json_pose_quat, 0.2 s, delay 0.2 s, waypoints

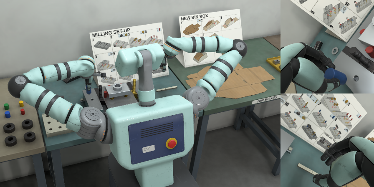R 421 -212 203, 0 0 -100, 97 -24 0, 28, tips 13 19 105, 20 59 105, 6 60 105. L 470 151 134, 0 0 -100, -98 18 0, 17, tips 13 -24 104, 20 -53 105, 5 -54 105. Base. Camera -892 449 1135, 74 -31 -60, -36 -93 4
{"right": {"position": [0.421, -0.212, 0.203], "rotation": [0.002, 0.786, 0.618, 0.001], "gripper": 0.028, "thumb": [0.013, 0.019, 0.105], "index": [0.020, 0.059, 0.105], "middle": [0.006, 0.060, 0.105]}, "left": {"position": [0.470, 0.151, 0.134], "rotation": [0.000, -0.641, 0.767, 0.003], "gripper": 0.017, "thumb": [0.013, -0.024, 0.104], "index": [0.020, -0.053, 0.105], "middle": [0.005, -0.054, 0.105]}, "base": [0.000, 0.000, 0.000]}

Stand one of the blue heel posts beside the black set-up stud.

{"right": {"position": [0.421, -0.211, 0.204], "rotation": [0.001, 0.786, 0.618, 0.002]}, "left": {"position": [0.472, 0.136, 0.106], "rotation": [0.001, -0.641, 0.767, -0.001], "gripper": 0.003, "thumb": [0.014, -0.037, 0.100], "index": [0.019, -0.046, 0.103], "middle": [0.005, -0.047, 0.103]}}
